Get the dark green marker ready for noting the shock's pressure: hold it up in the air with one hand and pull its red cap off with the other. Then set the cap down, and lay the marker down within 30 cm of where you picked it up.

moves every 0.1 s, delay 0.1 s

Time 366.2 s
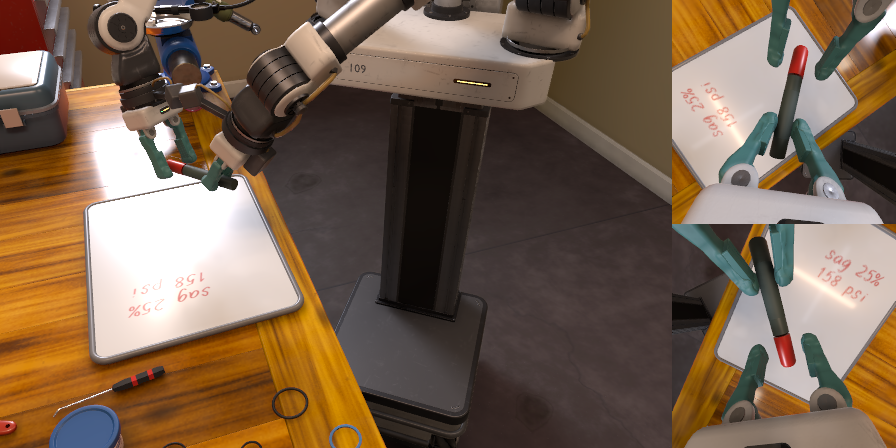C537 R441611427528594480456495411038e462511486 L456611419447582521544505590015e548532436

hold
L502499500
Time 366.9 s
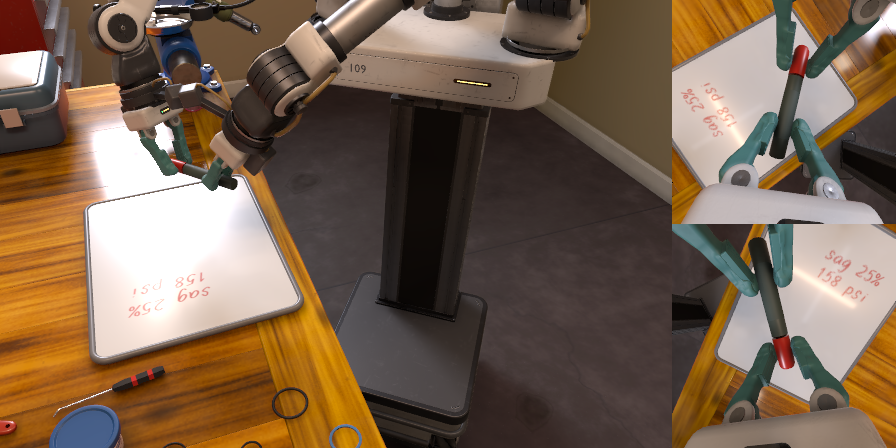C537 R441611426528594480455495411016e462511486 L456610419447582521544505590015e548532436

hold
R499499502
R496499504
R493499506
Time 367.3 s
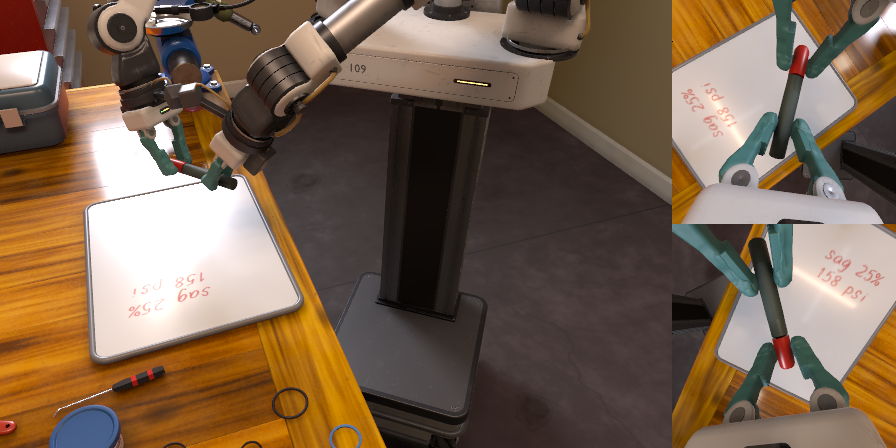C537 R441611427528594481455495411016e462511486 L456610419446582521544505590015e548532436

R490498507
R487498508500500501500
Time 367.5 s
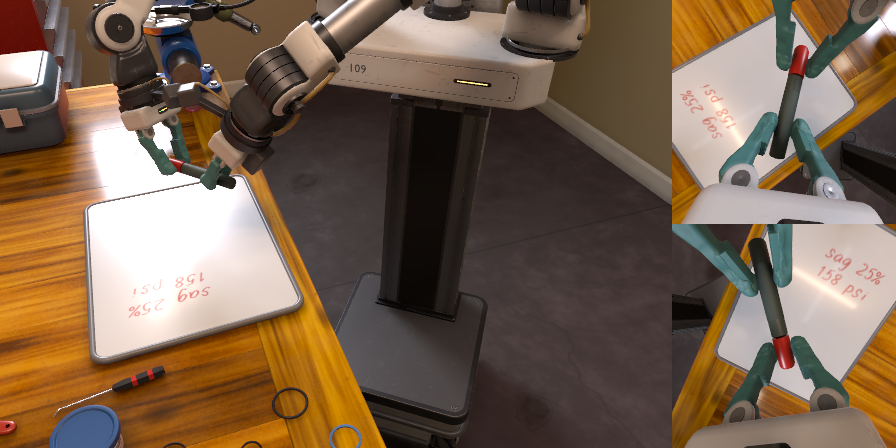C537 R441611427529594481455495411016e462511486 L456610419446582521544505590015e548532436

R484498510
R485499509
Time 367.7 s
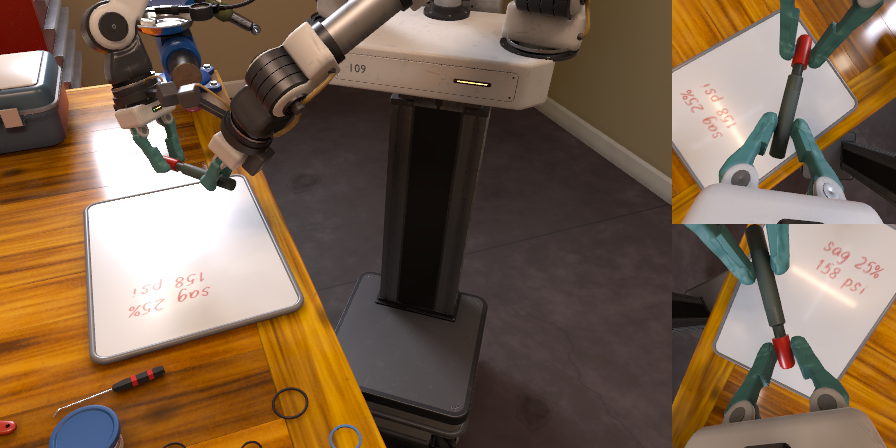C537 R437611428528594480455495411016e461512487 L456611419446582521544505590015e548532436

R485499509
R485499509
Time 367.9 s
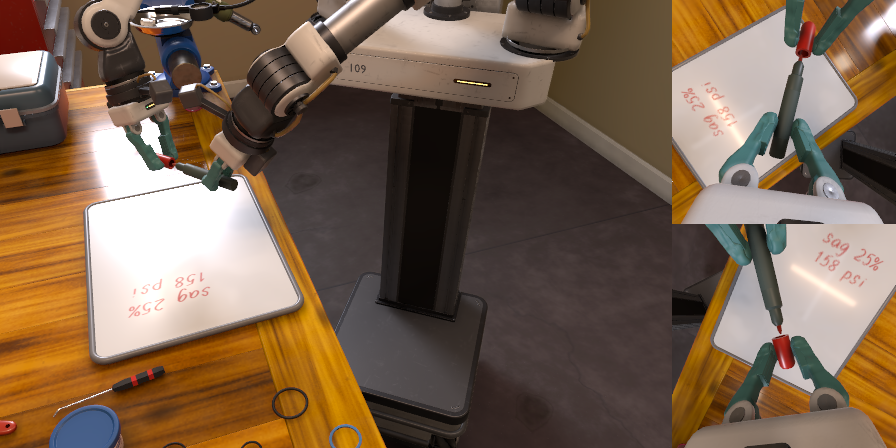C537 R435611430528594481455495411015e460512487 L456610418447582521544505590015e548532436

R487498508
R492499506 L501499501
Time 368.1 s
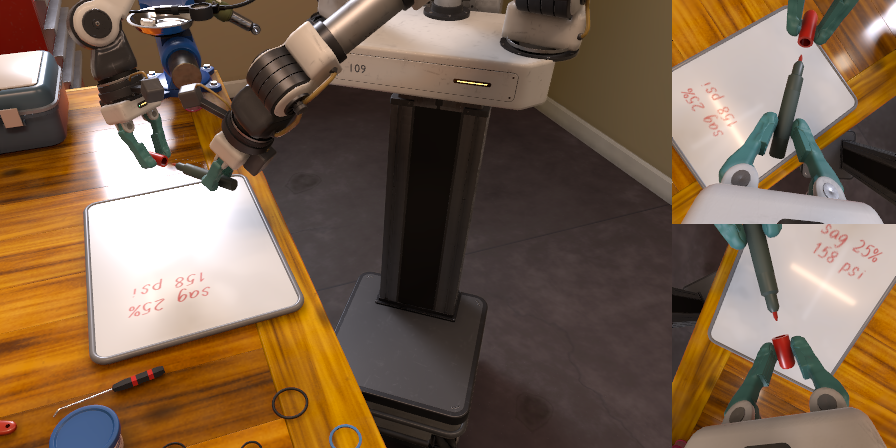C537 R431611432528594481455495411015e459513488 L456610418447582521544505590015e548532436

R497499503
hold
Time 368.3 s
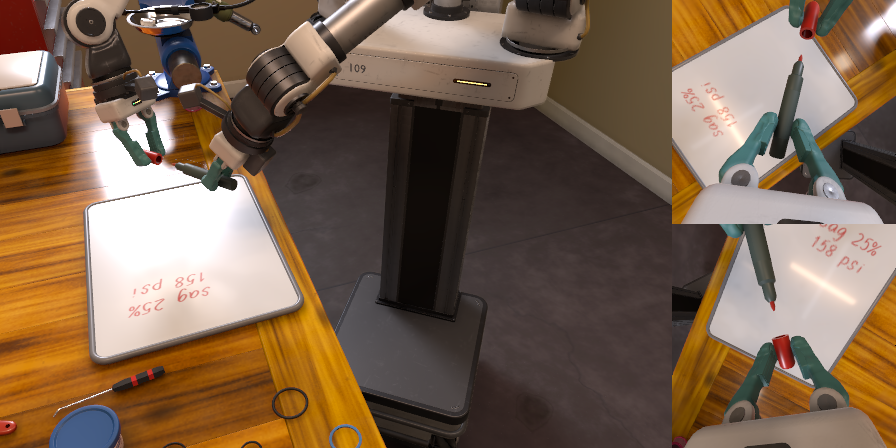C537 R430611432528594481455495411015e458513488 L456610418447582521544505590015e548532436

hold
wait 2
R499500511500500500506
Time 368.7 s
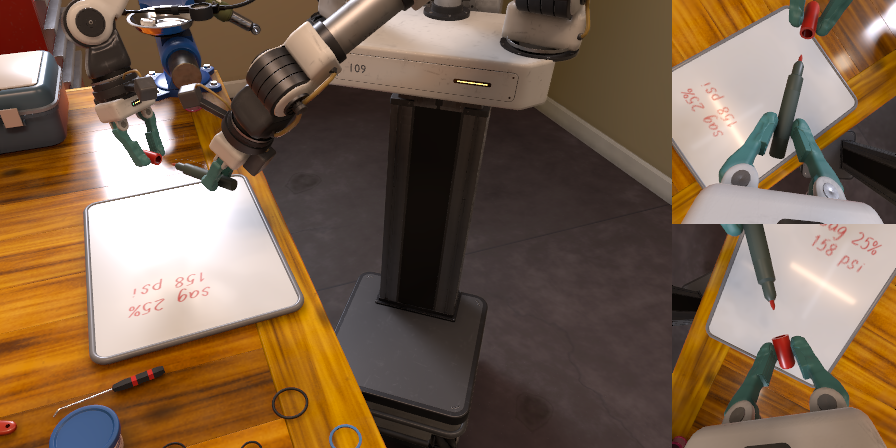C537 R430611432528594481455495411015e458513488 L456610418447582521544505590015e548532436

R496501522
R492504536501501500500
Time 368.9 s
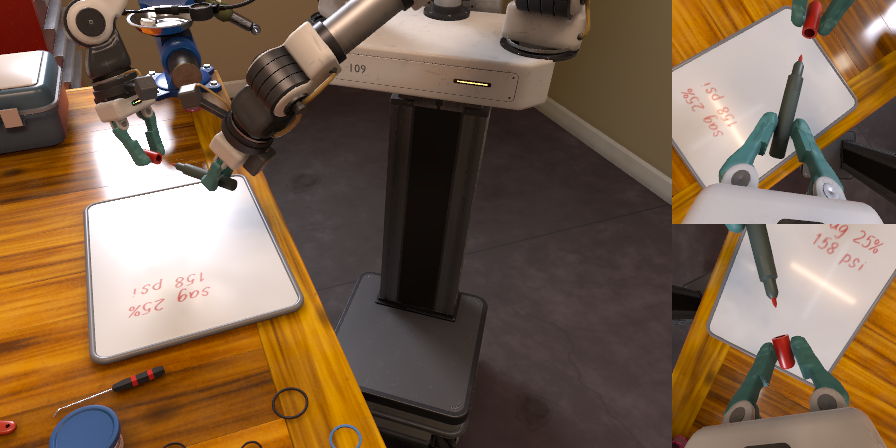C537 R429611434528594481455495411015e458513489 L456610418447582521544505590015e548532436

R489506545502501499500
R488511551502501499500
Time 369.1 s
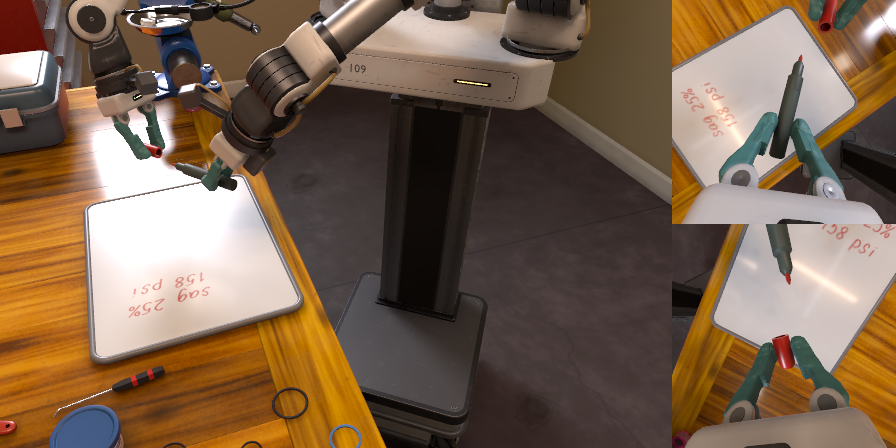C537 R427612441528594481455495411016e457512492 L456610418447582521544505590015e548532436

R488515552502501499500
R489523549502501499500
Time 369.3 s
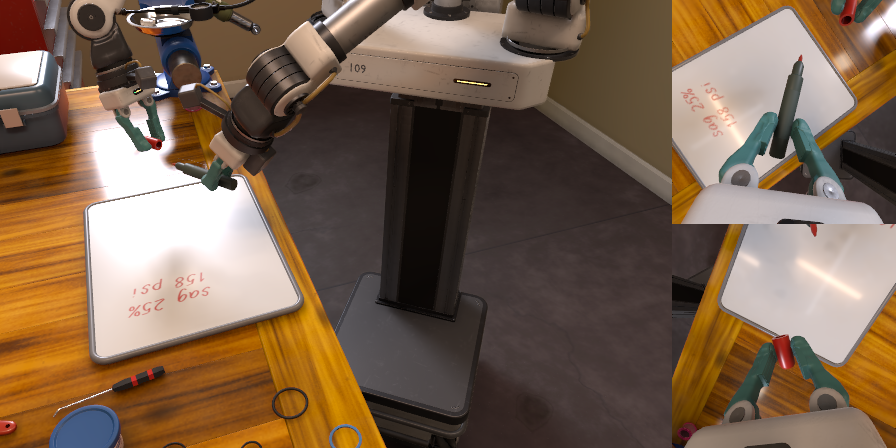C537 R425614451529594482454497411016e456512495 L456610419447582521544505590015e548532436

R490529544502501499500
R493534533
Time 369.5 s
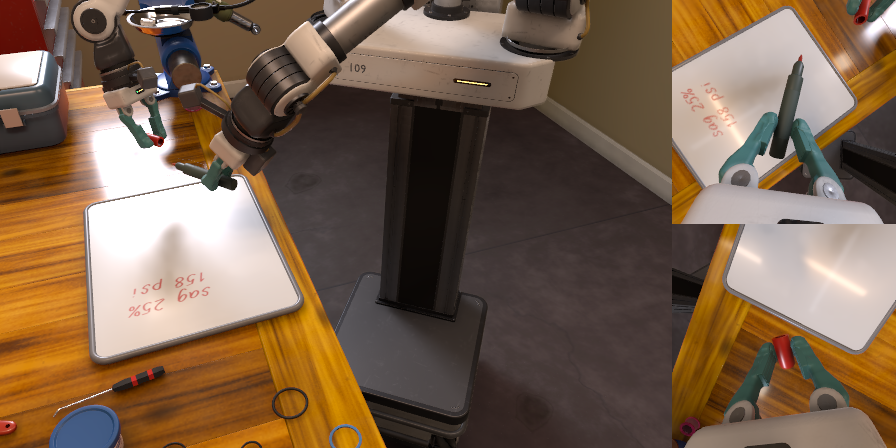C537 R423617458529594482454498411016e454513498 L456610419447582521544505590015e548532436

R495536523501501500500
R498533513501501500500
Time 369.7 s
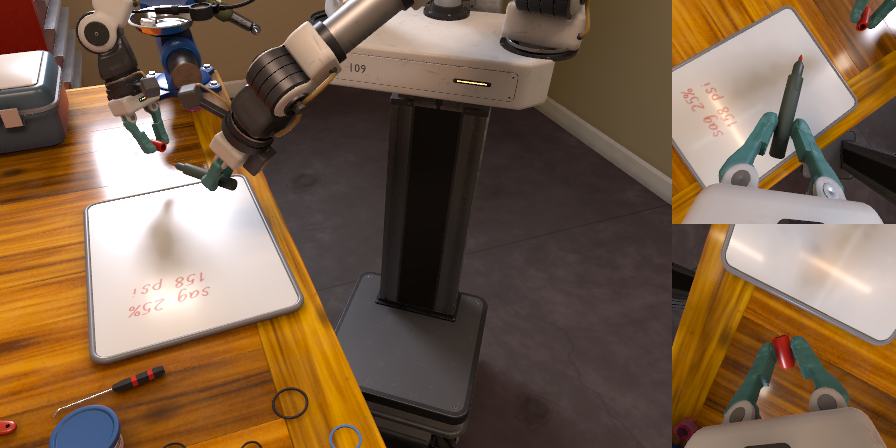C537 R421624465530594483453499412016e450516500 L456610418447582521544505590015e548532436

R500528507
R501521503
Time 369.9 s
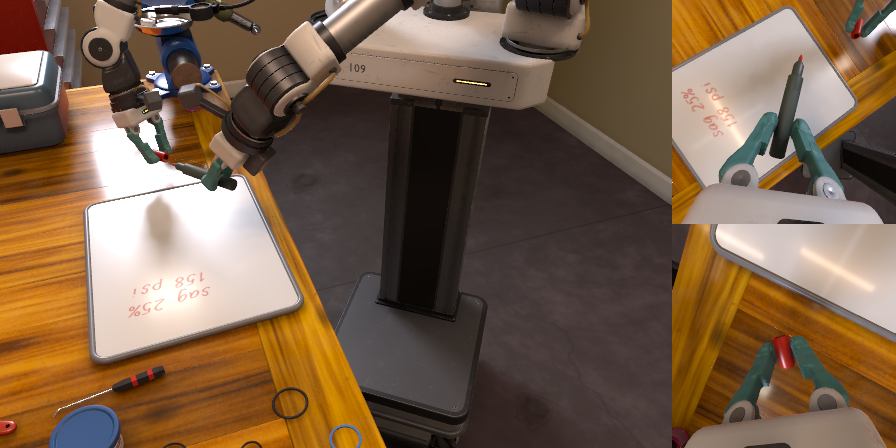C537 R420631467530594483453500412016e447520501 L456610418447582521544505590015e548532436

R501515502500500501517
R501507501
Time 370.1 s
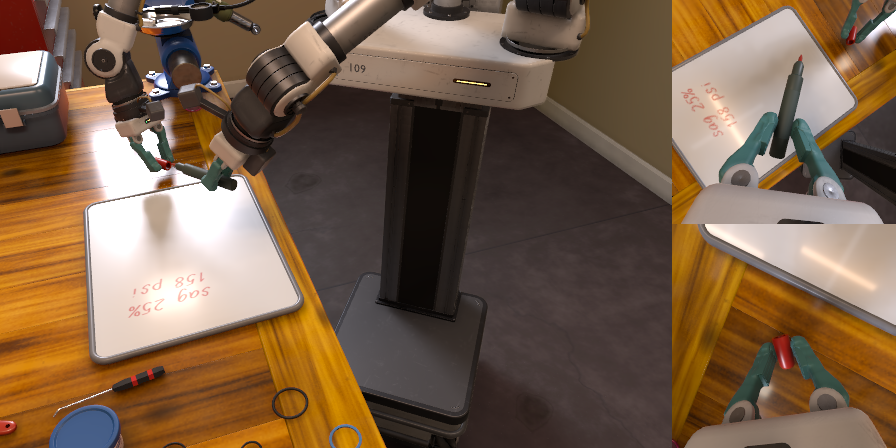C537 R420636468530594484453500412016e445523500 L456610418447582521544505590015e548532436

hold
hold
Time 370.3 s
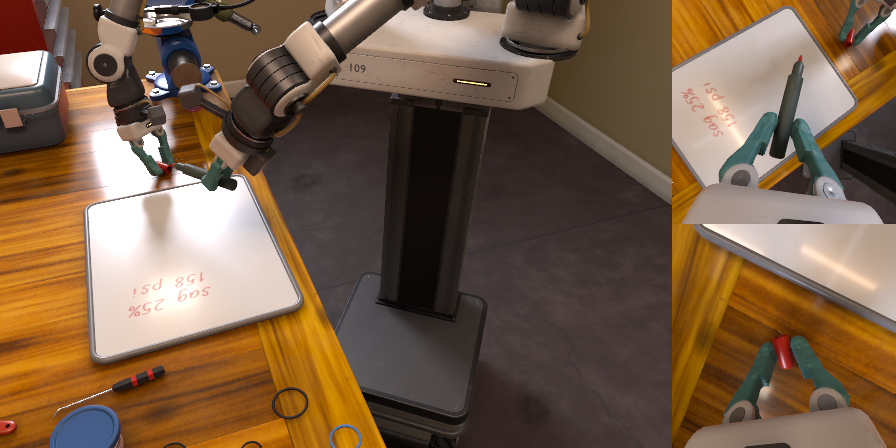C537 R420638468530594484453500412016e444525500 L456610418447582521544505590015e548532436

hold
hold
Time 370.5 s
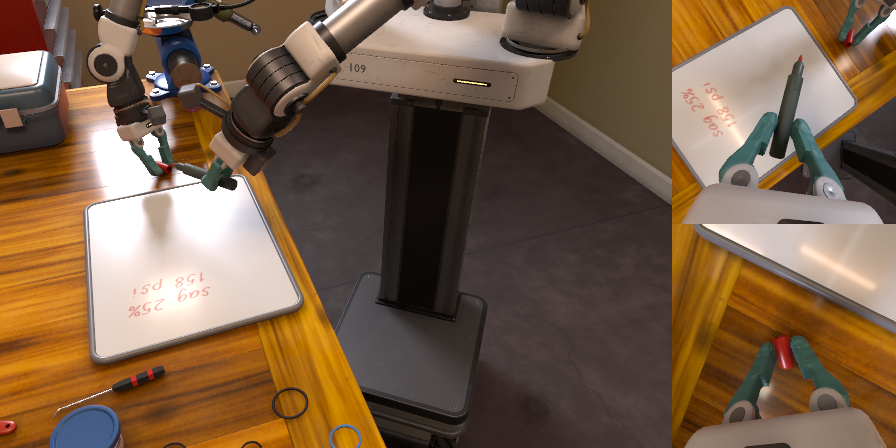C537 R420638468530594484453500412016e444525500 L456610419447582521544505590015e548532436

hold
hold
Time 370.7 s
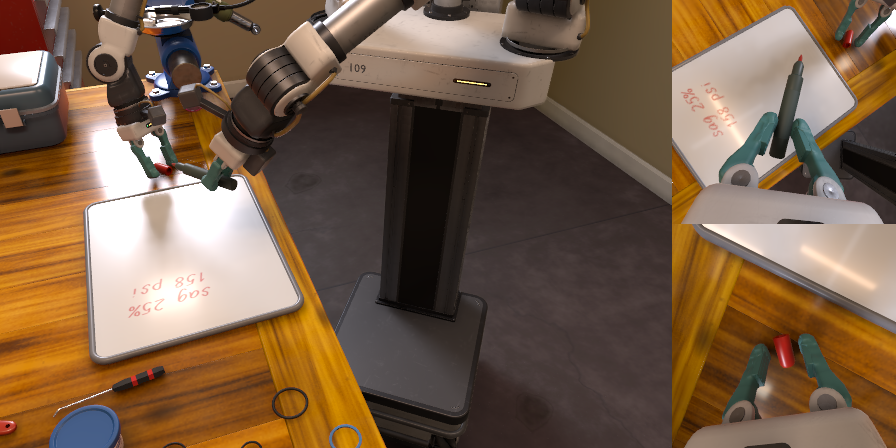C537 R420638468530594484453500412033e444525500 L456610418447582521544505590015e548532436

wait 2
R502488501 L506500490500497500507
R503475502 L511501477500493500500
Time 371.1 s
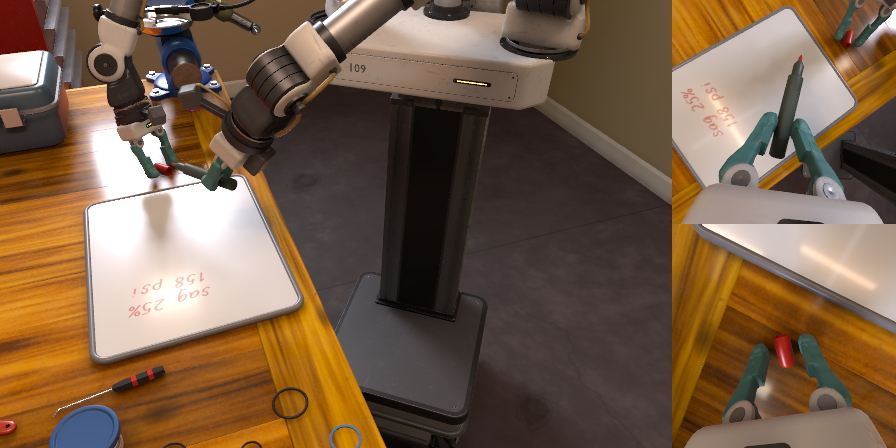C537 R420638468530594484453500412033e444525500 L456610418447582521544505590015e548532436

R507462504 L518502462501488500500
R513459506e522471504 L523503453501485500500
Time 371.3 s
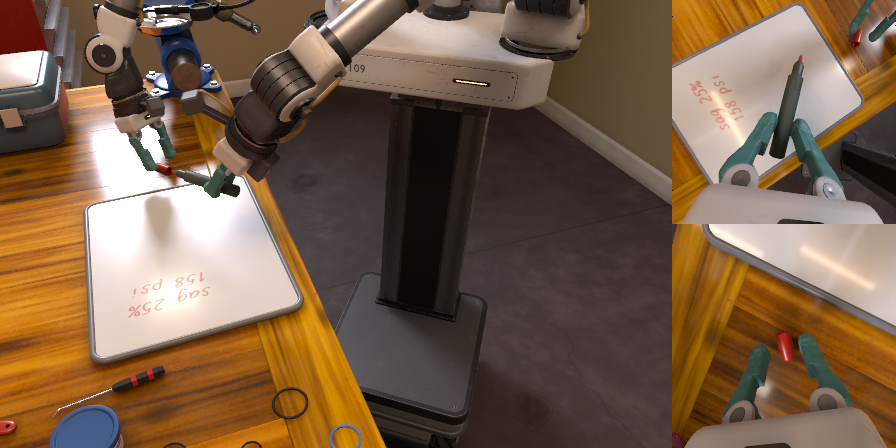C537 R420632468530594484453500412033e446522501 L458611413446582519539505592015e549532435

R517462508 L526505446501483500500
R519470509 L526508444501482500500
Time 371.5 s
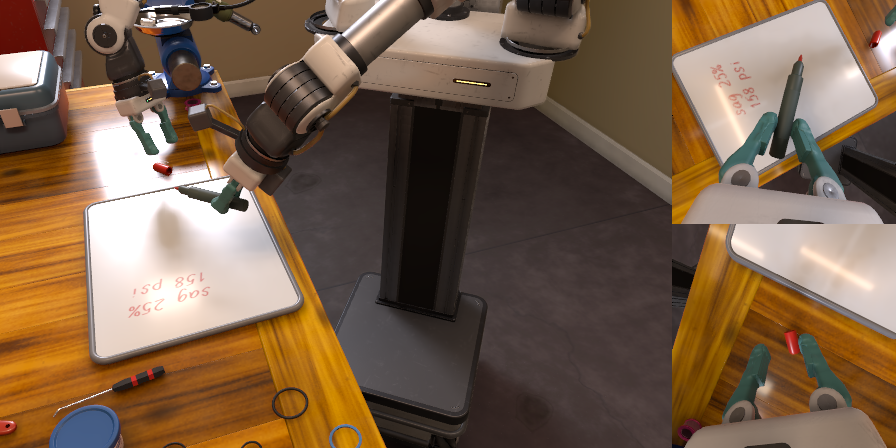C537 R422625470529594484452499412033e450516502 L463612404444582514529504596016e551533433

R513482507 L525510444501482500500
L525513444501482500500
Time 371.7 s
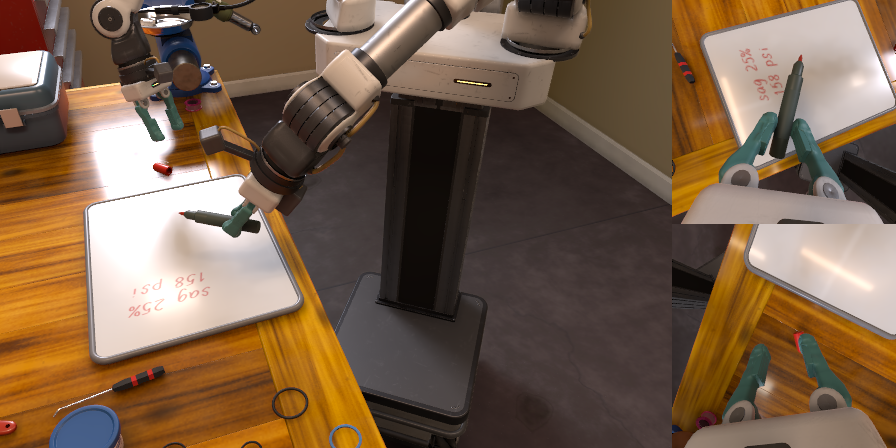C537 R426619471529594484452499412033e455511503 L467613393443582508518503598016e554535431

R502498502 L525518445501482500500
L524525448501482500500
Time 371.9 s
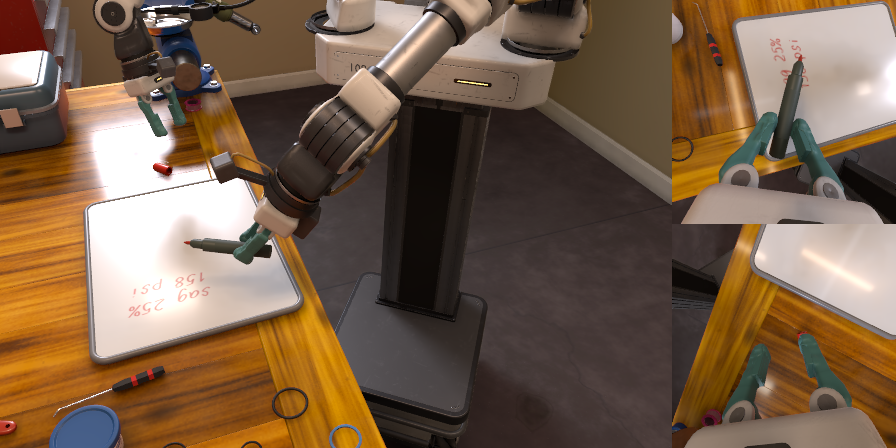C537 R426618472529594484452500412033e456509504 L472616383442582502507502600016e555538429

L520531457501484500500
L516534468500486500500
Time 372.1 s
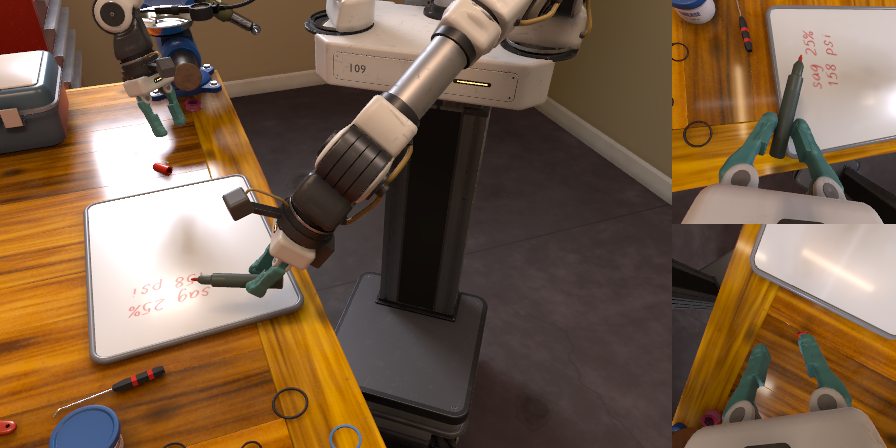C537 R426619472530594484453500412033e456509504 L476621373443582497495500600016e556544427

L510534481500490500500
L506531489
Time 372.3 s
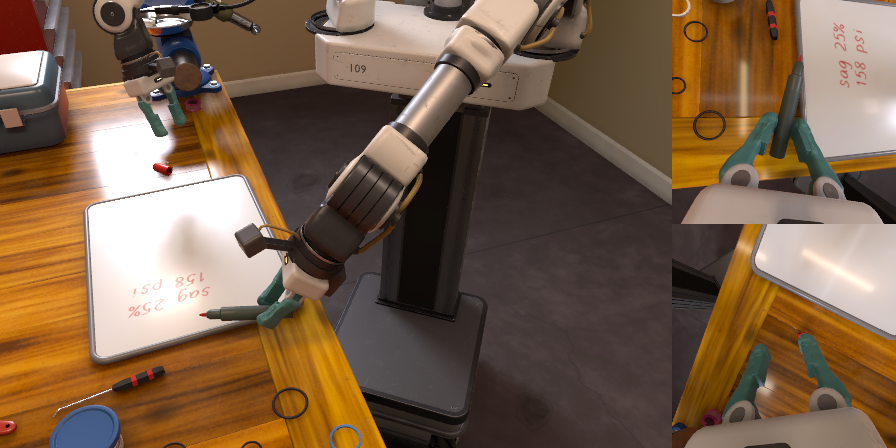C537 R426619472530594484453500412033e456509504 L479628367443582493487500599016e555550426

L503525496
L502518499499499500517
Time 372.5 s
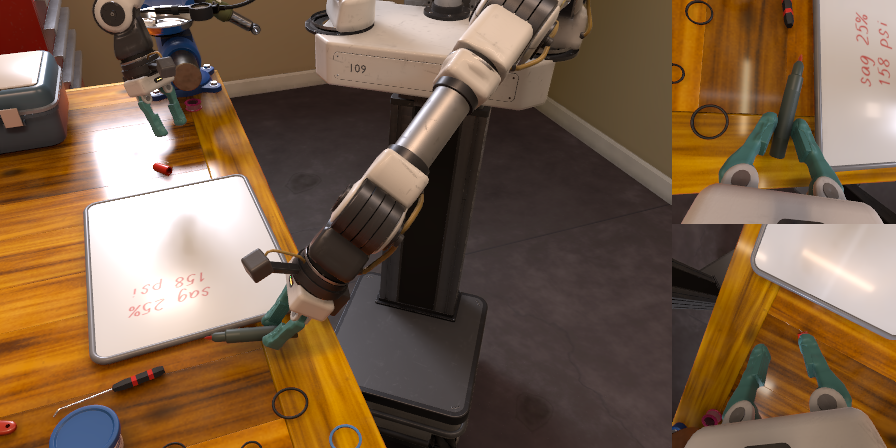C537 R426619472530594484453500412033e456509504 L480634365444582491484500599016e555556425

L502510501
hold
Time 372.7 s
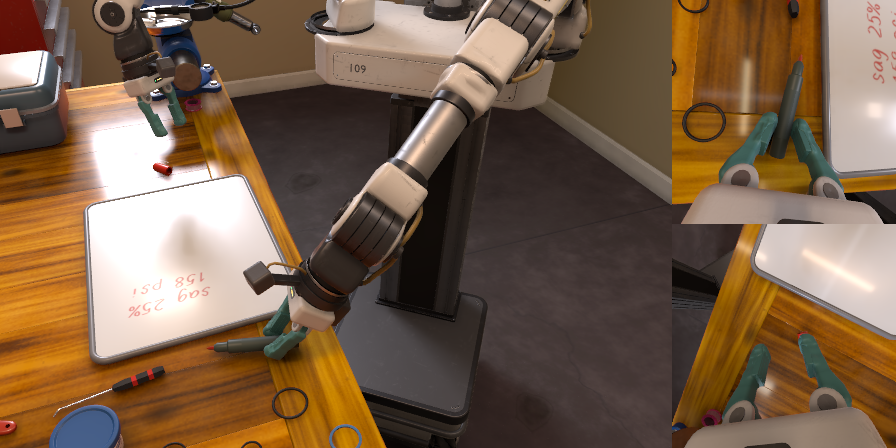C537 R426619472530594484453500412033e456509504 L480637365444582490484500599016e554560426

hold
hold
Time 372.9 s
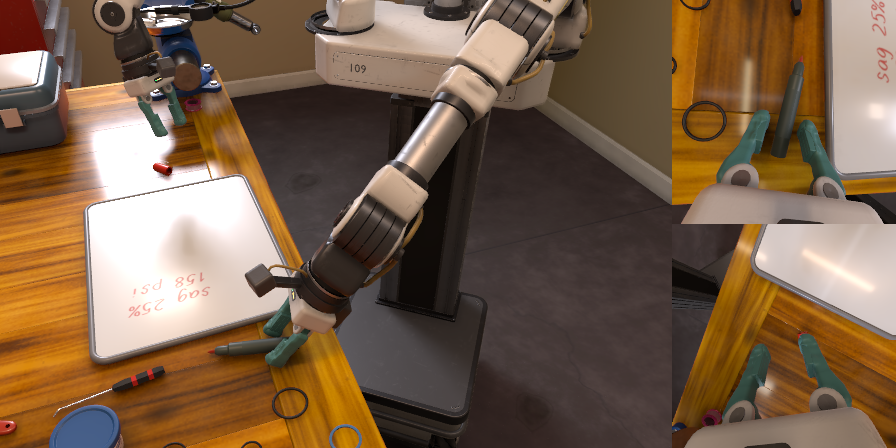C537 R426619472530594484453500412033e456509504 L480637365444582490483501599032e554560426

hold
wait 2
L501487503
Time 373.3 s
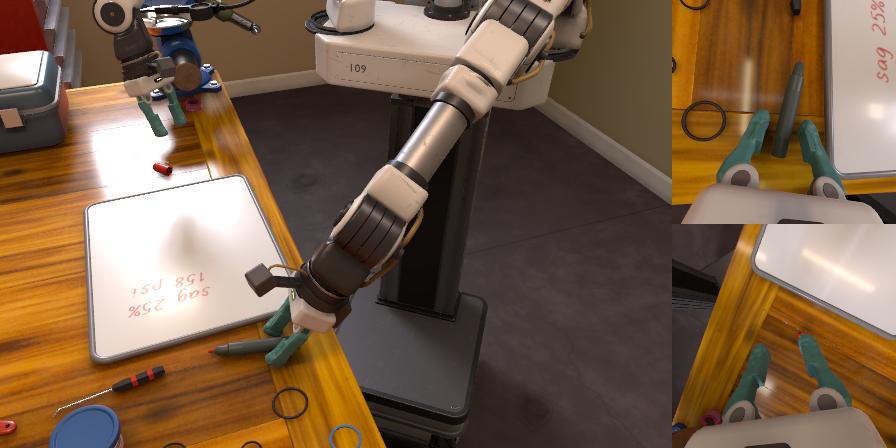C537 R426619472530594484453500412033e456509504 L480637365444582490483501599032e554560426

L502474504
L507460508
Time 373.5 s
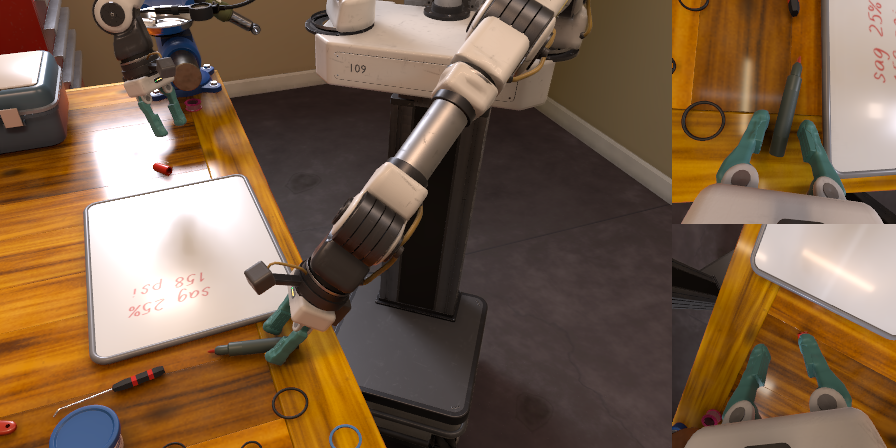C537 R426619472530594484453500412033e456509504 L480635365444582490483501599033e554559425

L513456514e513448501
L518460519e516448504
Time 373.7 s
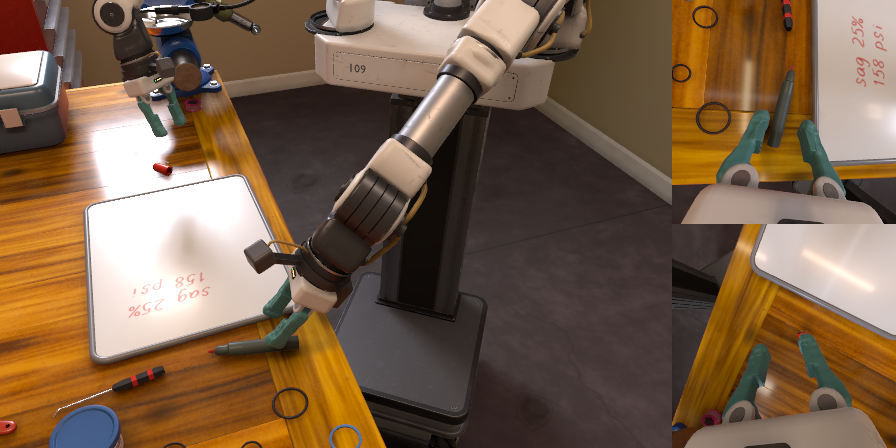C537 R426619472530594484453500412033e456509504 L481630366444582490483501599033e556552425

L519469519501501500500e516458506
L513483514501501500500
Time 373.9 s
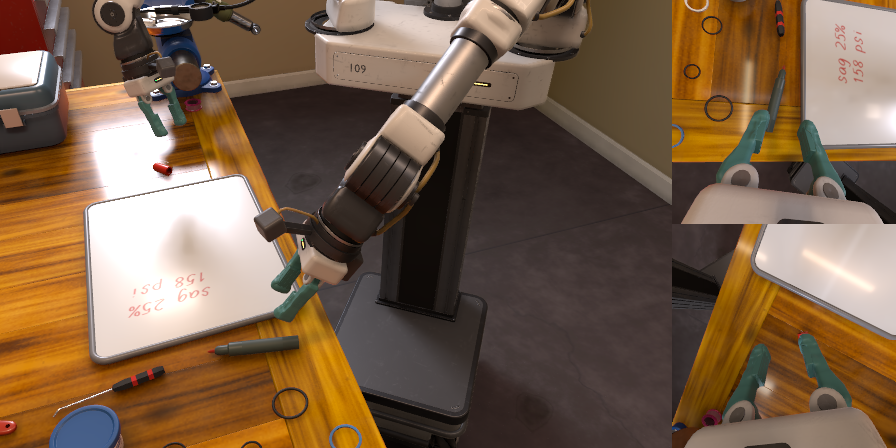C537 R426619472530594484453500412033e456509504 L484621370444582490483501599033e559541426

R501499500
L502499502
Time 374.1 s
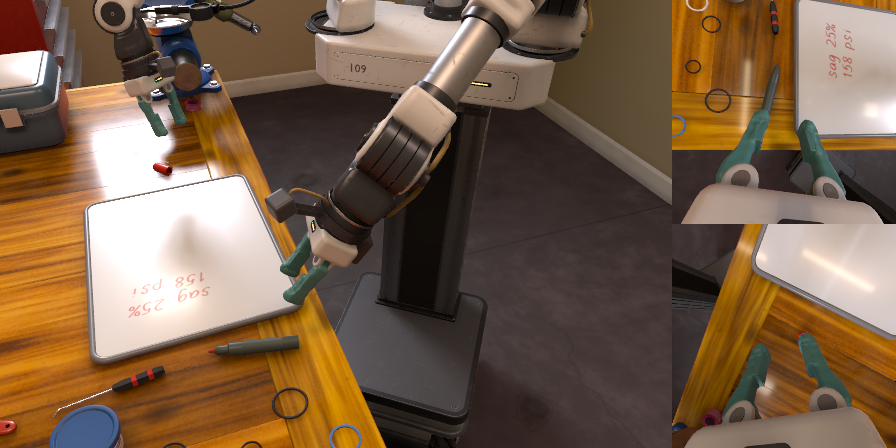C537 R427618472530594484453500412033e456509504 L486618373443582490484501599033e562535427

hold
L502499501
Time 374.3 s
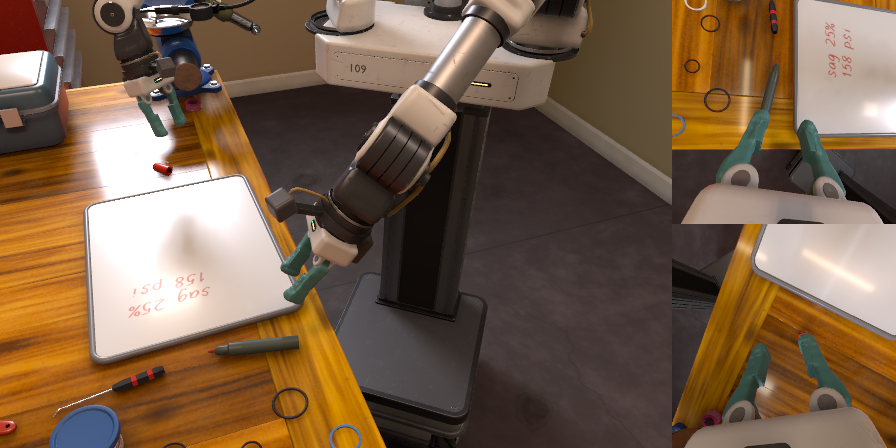C537 R426619472530594484453500412033e456510504 L486618373444582491484500599033e562535427

hold
hold
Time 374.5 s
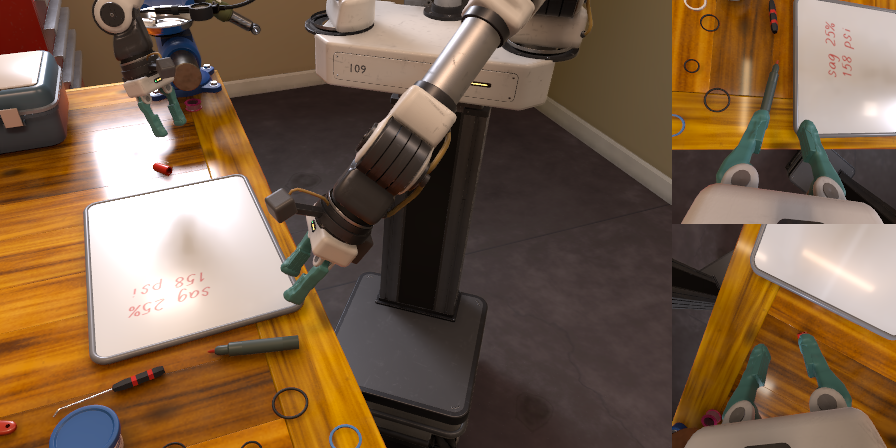C537 R426619472530594484453500412033e456509504 L486618373444582491484500599033e562535427

hold
hold
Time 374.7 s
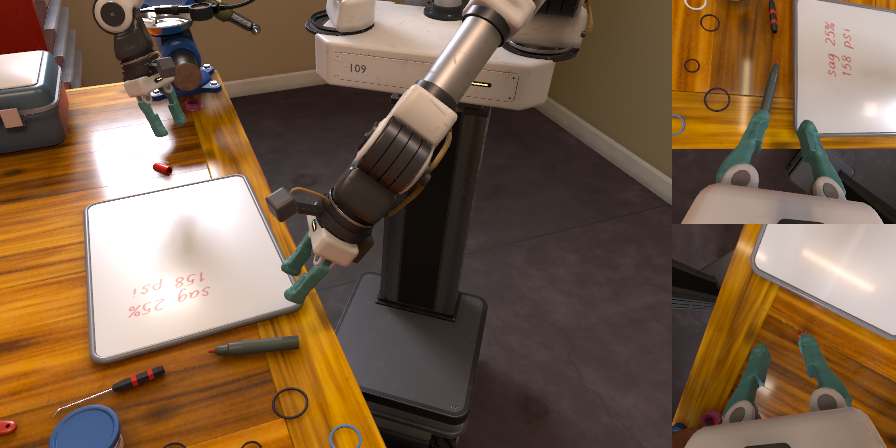C537 R426619472530594484453500412033e456509504 L487618373444582491484500599033e562535427

hold
hold
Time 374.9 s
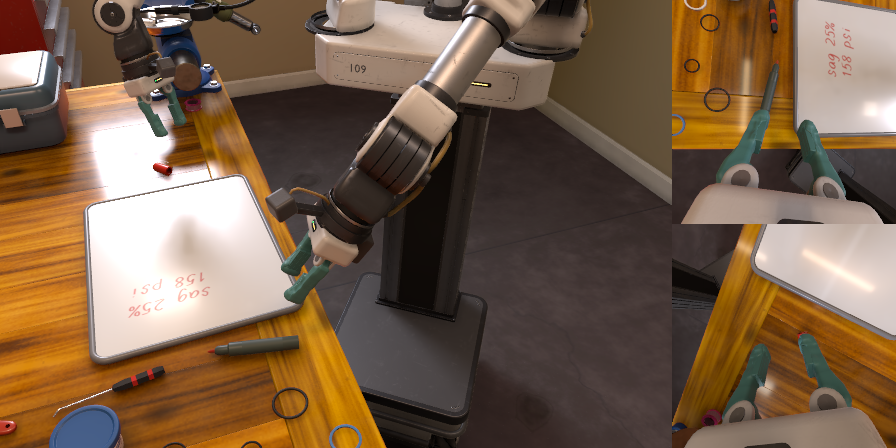C537 R426619472530594484453500412033e456509504 L486618373444582491484500599033e562535427

hold
hold
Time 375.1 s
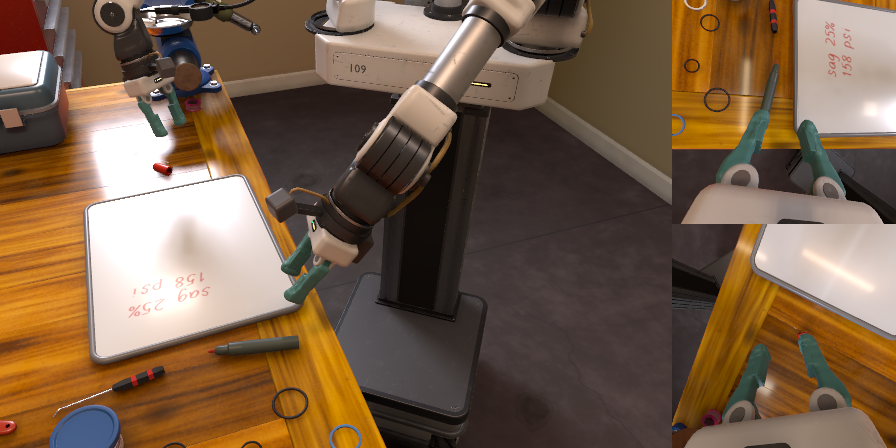C537 R426619472530594484453500412033e456509504 L486618373444582491484500599033e562535427

hold
hold
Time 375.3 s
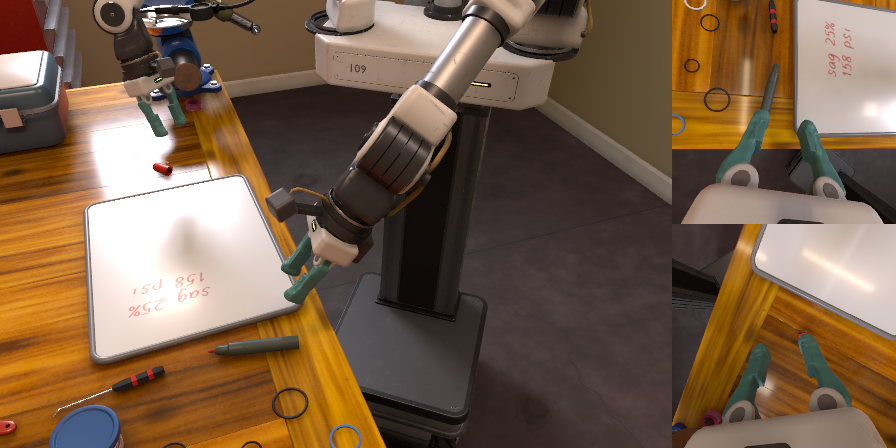C537 R426619472530594484453500412033e456509504 L486618373444582491484500599033e562535427

done
